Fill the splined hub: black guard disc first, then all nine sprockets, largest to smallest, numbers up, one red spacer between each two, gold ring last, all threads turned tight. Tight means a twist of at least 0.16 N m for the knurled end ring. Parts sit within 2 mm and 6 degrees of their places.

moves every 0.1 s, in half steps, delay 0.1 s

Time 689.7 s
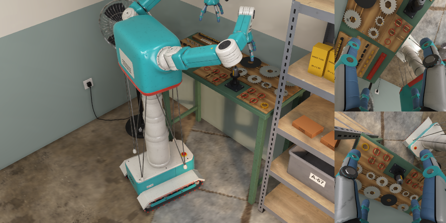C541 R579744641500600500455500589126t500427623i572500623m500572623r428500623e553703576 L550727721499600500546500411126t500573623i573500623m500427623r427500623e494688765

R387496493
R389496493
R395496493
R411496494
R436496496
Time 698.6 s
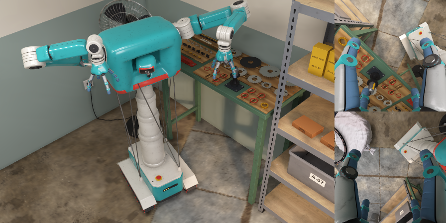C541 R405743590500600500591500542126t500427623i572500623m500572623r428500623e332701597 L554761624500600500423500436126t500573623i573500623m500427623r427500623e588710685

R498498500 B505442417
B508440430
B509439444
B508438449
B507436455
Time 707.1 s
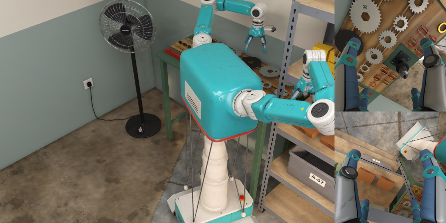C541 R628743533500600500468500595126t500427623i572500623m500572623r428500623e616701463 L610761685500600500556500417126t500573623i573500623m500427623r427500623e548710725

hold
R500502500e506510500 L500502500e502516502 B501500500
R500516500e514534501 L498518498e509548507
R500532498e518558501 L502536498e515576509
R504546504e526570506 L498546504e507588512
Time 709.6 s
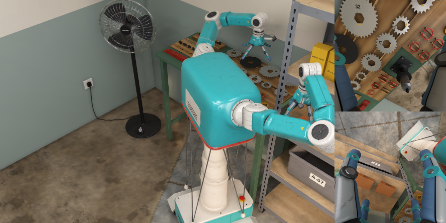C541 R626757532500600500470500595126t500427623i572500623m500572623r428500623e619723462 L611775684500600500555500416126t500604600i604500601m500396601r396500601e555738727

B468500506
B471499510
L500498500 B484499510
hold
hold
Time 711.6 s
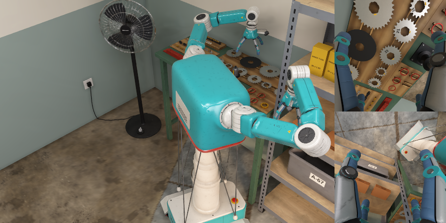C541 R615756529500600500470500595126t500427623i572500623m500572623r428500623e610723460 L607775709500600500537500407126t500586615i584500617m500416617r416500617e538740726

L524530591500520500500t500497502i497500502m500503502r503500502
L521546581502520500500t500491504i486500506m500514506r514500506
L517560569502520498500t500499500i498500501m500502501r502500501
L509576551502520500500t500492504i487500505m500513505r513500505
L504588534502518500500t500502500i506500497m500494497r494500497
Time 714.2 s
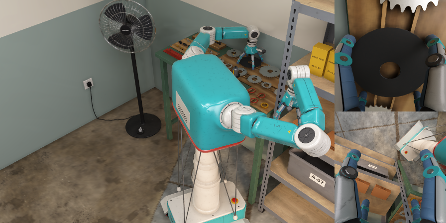C541 R615756529500600500469500595126t500427623i572500623m500572623r428500623e610723460 L616819737500600500506500400126t500580619i579500619m500421619r421500619e544759724

L498510500
L500510498
L498496498
hold
hold
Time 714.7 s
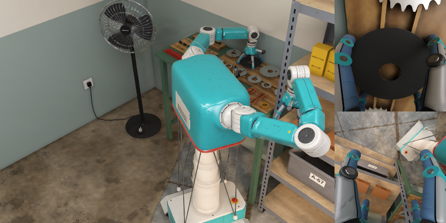C541 R615756529500600500469500595126t500427623i572500623m500572623r428500623e610723460 L616820737500600500506500400126t500580619i580500619m500420619r420500619e544759724

hold
hold
L500498500
L500496500t500491504i494500504m500506504r506500504
L500490500t500487504i490500504m500510504r510500504
L498488500i489500504m500511504r511500504
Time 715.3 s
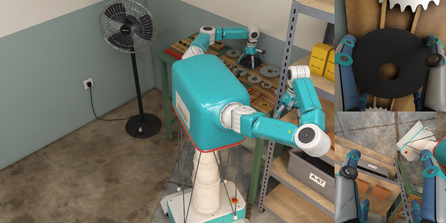C541 R615756529500600500469500595126t500427623i572500623m500572623r428500623e610723460 L616819737500600500506500400126t500574622i576500621m500424621r424500621e544759724

L498492500i489500502m500511502r511500502
Lt500504499i498500501m500503502r501500501
Lt500499501i491500503m500510504r508500503
Lt500492503i484500505m500517505r516500505
L500488500m500516505r516500505
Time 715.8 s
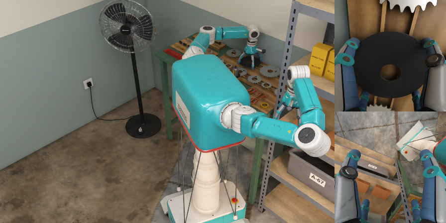C541 R615756529500600500469500595126t500427623i572500623m500572623r428500623e610723460 L616818737500600500506500400126t500573622i572500622m500428623r428500622e544759724

L500470500i485500505
L498444500m500514504
L498418498i485501505r514501504
L498400496i485501504r514501504
L493392488
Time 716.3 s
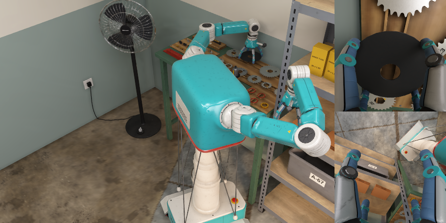C541 R615756529500600500470500595126t500427623i572500623m500572623r428500623e610723460 L616802736500600500506500400126t500572622i572500623m500429623r428500623e544752725

L484398471498498500500
L470416444i485501504r514501504
L459438421i485501504r514501504
L450460407i486502504r514502504
L447476401i486502504r514502504
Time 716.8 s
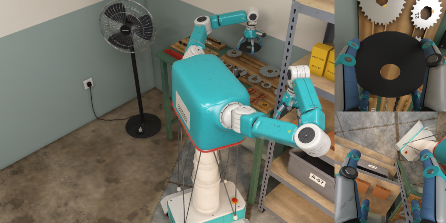C541 R615756529500600500469500595126t500427623i572500623m500572623r428500623e610723460 L607783721500600500507500400126t500572622i572500623m500429623r428500623e536743726

L447488399t500491503i486502504m500514504r514502504
L447494399i486502504r514502504
L447496397i486502504r514502504
L449496401i486502504r514502504
L452498409i486503504r514503504
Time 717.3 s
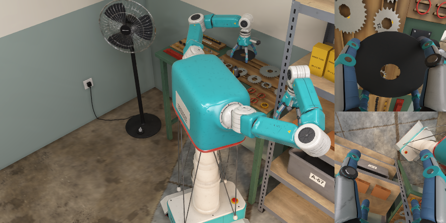C541 R615756529500600500469500595126t500427623i572500623m500572623r428500623e610723460 L593781694500600500507500400126t500572623i572500623m500428623r428500623e530740727

L459498423i486503504r514503504
L468498438i486503504r514503504
L477498453i486503504r514503504
L482498465i486503504r514503504
L484500473i486503504r514503504
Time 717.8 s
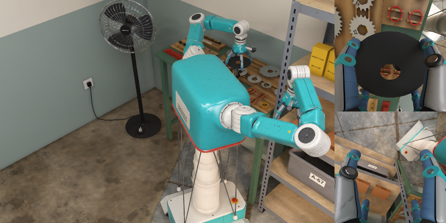C541 R615756529500600500469500595126t500427623i572500623m500572623r428500623e610723460 L585782679500600500507500400126t500572623i572500623m500428623r428500623e532740727

L489506479i486503504r514503504
L493508484i486503504m500513504r514503504
L495504492i486504504r514504504
Lt500491503i486504504r514504504
Li486504504r515504504
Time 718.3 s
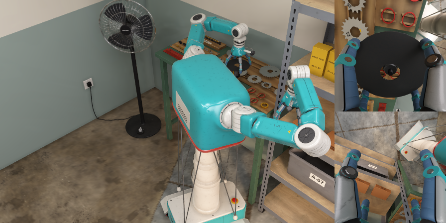C541 R615756529500600500469500595126t500427623i572500623m500572623r428500623e610723460 L583783675500600500507500400126t500572623i572500623m500428623r428500623e533740727

Li486504504r515504504
L498498500500492500500i486504504r514504504
L496502502500476500500i486504504r514504504
L494504502500460500500t500491503i486504504r515504504
L494504502500446500500i486504504r515504504
L494504502500440500500t500490503i486504504r515504504e490492501
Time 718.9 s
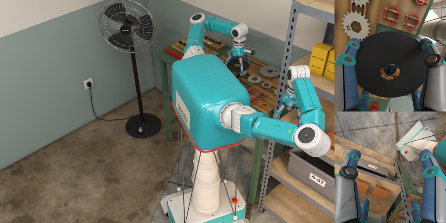C541 R615756529500600500470500595126t500427623i572500623m500572623r428500623e610723460 L583784676500600500528500404126t500572623i572500623m500428623r428500623e532740727

L494506504500438500500i486504504r515504504
L494504504500442500500i486504504m500513504r515504504
L494504502500448500500i486504504r515504504
L494502500500462500500i486504504r515504504
L496500500500482500500i486504504r515504504
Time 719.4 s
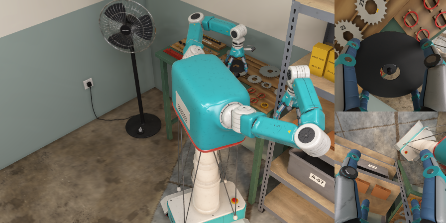C541 R615756529500600500469500595126t500427623i572500623m500572623r428500623e610723460 L582786677500600500569500428126t500572623i572500623m500428623r428500623e530739727

Li486504504r515504504
Li486504504r515504504
Li486504504r515504504
L498502500i486504504r515504504
L496512500i486504504r515504504
L496518502i486504504m500512504r515504504
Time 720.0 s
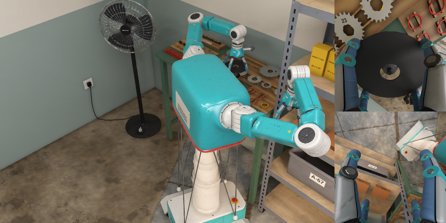C541 R615756529500600500470500595126t500427623i572500623m500572623r428500623e610723460 L581786677500600500575500434126t500572623i572500623m500428623r428500623e529739727

L498516502i486504504r515504504
L498514500i486504504r515504504
L498514498502500500500i486504504r515504504
L498516498i486505504r515505504
L498522500i485505504r515505504
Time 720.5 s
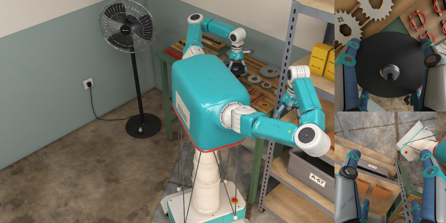C541 R615756529500600500470500595126t500427623i572500623m500572623r428500623e610723460 L581791677500600500575500434126t500572623i572500623m500428623r429500623e529741727

L496528500i485505504r514505504
L498532500i485505504r514505504
L498530500t500489503i485505504r514505504
L498524500i485505504r514505504
L496516500i485505504r514505504
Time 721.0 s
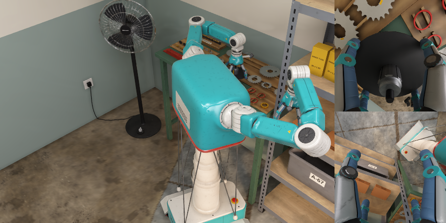C541 R615756529500600500469500595126t500427623i572500623m500572623r428500623e610723460 L581799677500600500575500434126t500572623i572500623m500428623r429500623e529744728

Li485505504m500511503r514505504
Li485505504r514505504
Li485505504r514505504
Li485505504r514505504
L498498500i485505504r514505504
Li485505504r514505504
L498498500i485505504r514505504
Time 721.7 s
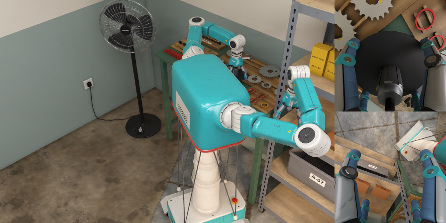C541 R615756529500600500470500595126t500427623i572500623m500572623r428500623e610723460 L581801677500600500575500434126t500572623i572500622m500428623r429500623e529745728

Li485505504r514505504
Li485505504m501511503r514505504
Li485505504m501511503r514505504
Li485505504m501511503r514505504
Li485505504r514505504
Lt500492503i489503504m501508503r511503504
Lt500497501i496501501m500503501r504501501
Lt500501500i501500500m500499500r499500500
Lt500502500i502500500m500498500r498500500
Lt500503499i503500499m500497499r497500499
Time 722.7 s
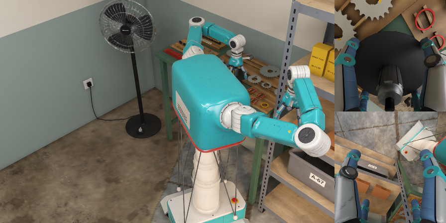C541 R615756529500600500470500595126t500427623i572500623m500572623r428500623e610723460 L581801677500600500575500434126t500574622i575500622m500426622r426500622e529745728

Lt500503498i503500498m500496498r496500498
Lt500503498
Lt500502499i502500499
Li501500500r499500500
Lm500501500
L500494500t500501499i501500499m500499499r499500499
L500478500i501500499
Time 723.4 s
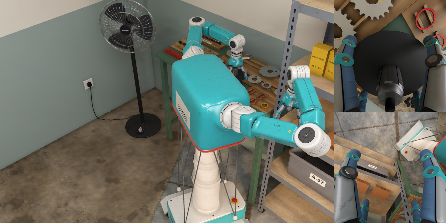C541 R615756529500600500470500595126t500427623i572500623m500572623r428500623e610723460 L581801677500600500575500434126t500578621i578500620m500423620r422500621e529745728

L498458500r499500499
L498430500500506500500m500499500
L504412502500512500500
L535424516500518500500
L568452534500522500500
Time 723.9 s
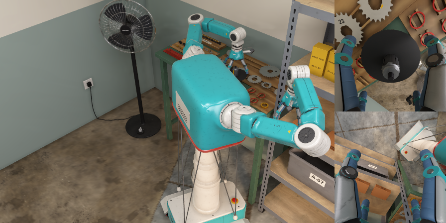C541 R615756529500600500470500595126t500427623i572500623m500572623r428500623e610723460 L582785678500600500571500429126t500578620i579500619m500421620r422500620e531739727

L589478544498524502500
L595494548500528500500
L597498548500530500500
L597500548502532500500
L597504548502532498500
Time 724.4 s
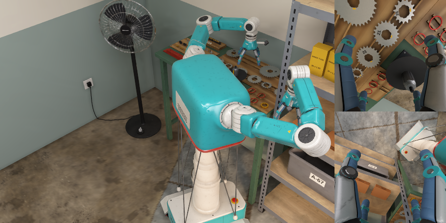C541 R615756529500600500470500595126t500427623i572500623m500572623r428500623e610723460 L607781689499600499551500414126t500579620i579500619m500421620r422500620e547744723

L596510550500532498500
L595518548500530498500
L591532546502530500500
L581552541502528498500
L568570534502526498500
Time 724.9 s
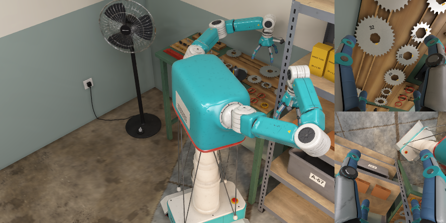C541 R615756529500600500470500595126t500427623i572500623m500572623r428500623e610723460 L632787702499600500525500403126t500579620i579500619m500421620r422500620e564749715

L546584525502522498500
L527588514500518498500
L511574507500510498500
L502550502
L498524500
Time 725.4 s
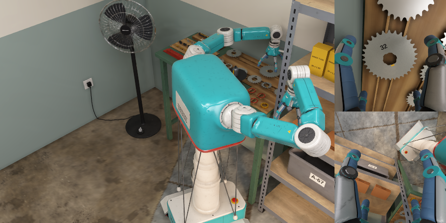C541 R615756529500600500470500595126t500427623i572500623m500572623r428500623e610723460 L642807706499600499510499401126t500579620i579500619m500421620r422500620e569756710

L498506498
hold
hold
L500506498
L502516498
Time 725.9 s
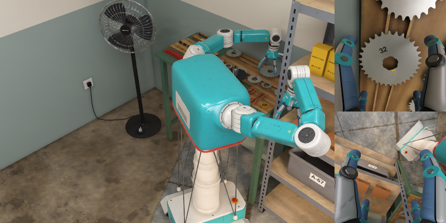C541 R615756529500600500470500595126t500427623i572500623m500572623r428500623e610723460 L642811706500600500510500401126t500579620i579500619m500421620r422500620e569758710

L502524498500502500500
L500526498
L498522500
L498514500
L498506500
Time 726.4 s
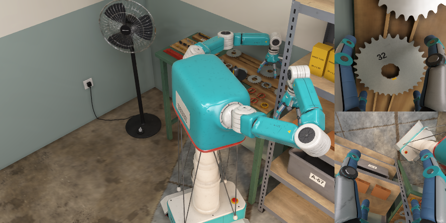C541 R615756529500600500470500595126t500427623i572500623m500572623r428500623e610723460 L642817706500600500509500400126t500579620i579500619m500421620r422500620e569761710

hold
hold
Lt500491503i493500503m500509503r508500503
Lt500488503i490500503m500513503r511500503
Lt500489503i490500503
Lt500495501i491500501m500506501r504500501
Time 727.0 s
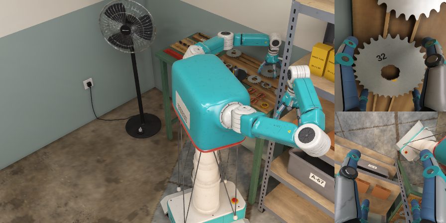C541 R615756529500600500470500595126t500427623i572500623m500572623r428500623e610723460 L642818706500600500509500400126t500570622i572500622m500429622r428500622e569761710

Lt500505499i494500502m500507502r506500502
Lt500500501i486500504m500517504r516500504
Lt500493503i478500505m500525505r526500505
Lt500489504i474500505m500526505r528500505
Li474500504r526500504
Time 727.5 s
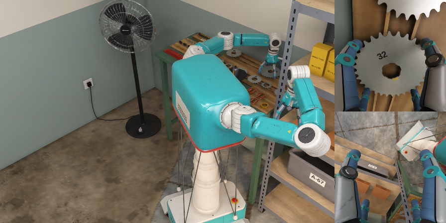C541 R615756529500600500470500595126t500427623i572500623m500572623r428500623e610723460 L642818706500600500509500400125t500572622i569500623m500433623r431500623e569761710

Lm500523503
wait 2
Li474501504m500522503r526501504
L500496500
L500480500
L500460498
L498430498502498500500i474501504r526501504
L498408498500496500500i474501504r526501504
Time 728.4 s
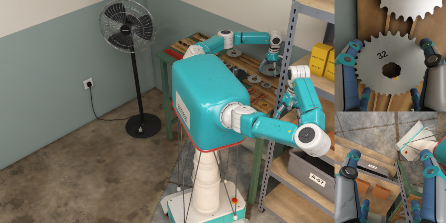C541 R615756529500600500470500595126t500427623i572500623m500572623r428500623e610723460 L642810706500600500510500400125t500572623i569500623m500434624r431500623e570758710

L494396496500488500500i474502504m501522503r526502504
L483396491500480500500i474502504m501522503r526502504
L456410479500472500500i474502504m501522503r526502504
L430428467500468500500i474502504m501522503r526502504
L411452458500466500500i474502504m501522503r526502504
